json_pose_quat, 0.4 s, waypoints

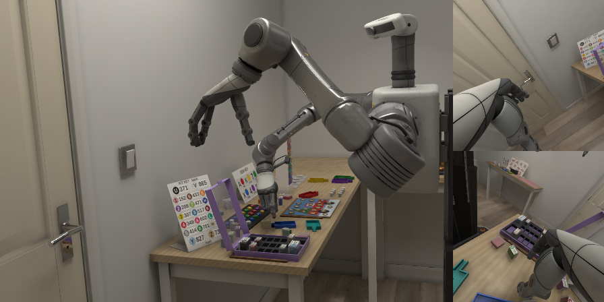R 511 -203 82, -16 -5 -99, -15 99 -2, 34, tips 13 16 134, 16 84 136, 7 47 80, -11 44 71. L 393 515 455, 0 0 -100, -100 0 0, 104, tips 9 10 133, 25 -112 135, 7 -113 135, -11 -113 131. Base. Camera -41 1554 609, 38 -91 -16, -93 -37 -6
{"right": {"position": [0.511, -0.203, 0.082], "rotation": [0.082, 0.073, -0.994, 0.018], "gripper": 0.034, "thumb": [0.013, 0.016, 0.134], "index": [0.016, 0.084, 0.136], "middle": [0.007, 0.047, 0.080], "ring": [-0.011, 0.044, 0.071]}, "left": {"position": [0.393, 0.515, 0.455], "rotation": [0.001, 0.707, -0.707, 0.000], "gripper": 0.104, "thumb": [0.009, 0.010, 0.133], "index": [0.025, -0.112, 0.135], "middle": [0.007, -0.113, 0.135], "ring": [-0.011, -0.113, 0.131]}, "base": [0.000, 0.000, 0.000]}

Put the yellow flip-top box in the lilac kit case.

{"right": {"position": [0.569, -0.214, 0.068], "rotation": [0.197, 0.204, -0.957, 0.059], "gripper": 0.026, "thumb": [0.013, 0.021, 0.134], "index": [0.017, 0.073, 0.135]}, "left": {"position": [0.394, 0.515, 0.455], "rotation": [0.001, 0.707, -0.707, 0.001]}}
